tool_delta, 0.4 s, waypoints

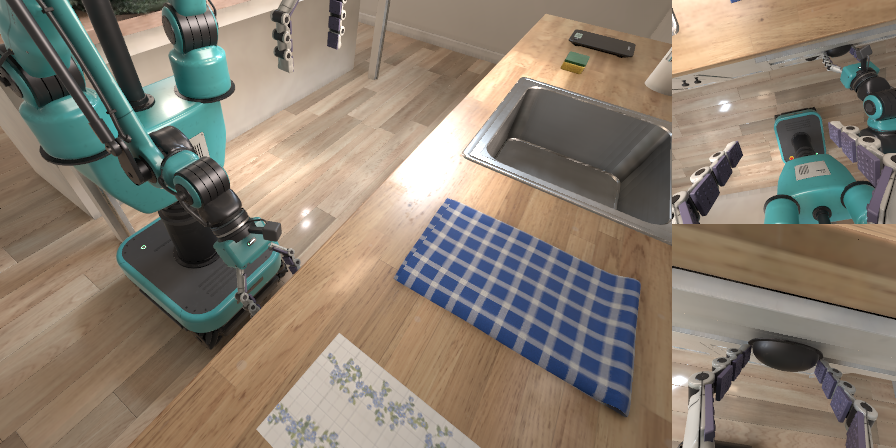R -60 567 311, 51 78 -36, -58 0 -82, 92. L -26 236 580, 0 100 0, -58 0 -82, 116. Camera 592, 5 75 66, 100 -6 0

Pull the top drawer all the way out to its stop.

R424500436501479500490 L501500500
